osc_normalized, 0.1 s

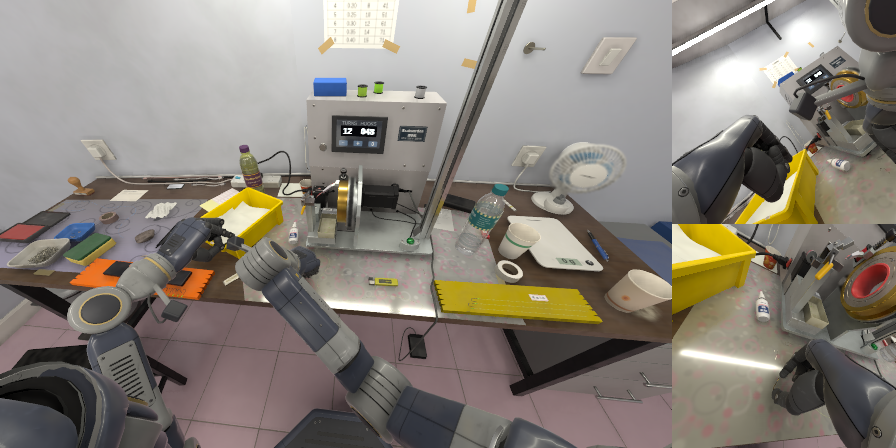R 446 147 778, 1 11 -99, 93 -36 -3, 9, tips 15 30 125, 15 64 125, 6 44 74, -10 40 66, -21 39 59. L 455 295 909, 72 -26 -64, -61 22 -77, 0, tips 21 -44 80, 17 -48 124, 6 -44 74, -10 -41 66, -22 -39 60. Base. Head 6 43. Camera 115 10 1290, 73 7 -68, 10 -100 0

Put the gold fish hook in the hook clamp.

[0.000, -0.002, 0.050, 0.000, 0.000, 0.000, 0.81, 0.000, 0.000, 0.000, 0.000, 0.000, 0.000, 0.000, 0.000, 0.000, 0.000, 0.000, 0.000, 0.000, 0.000, 0.000, 0.000, 0.000, 0.000, 0.000, 0.000, 0.000, 1.00, 0.000, 0.000, 0.000, 0.000, 0.000, 0.000, 0.000, 0.000, 0.000, 0.000, 0.000, 0.000, 0.000, 0.000, 0.000, 0.000, 0.000, 0.000, 0.000, 0.000]
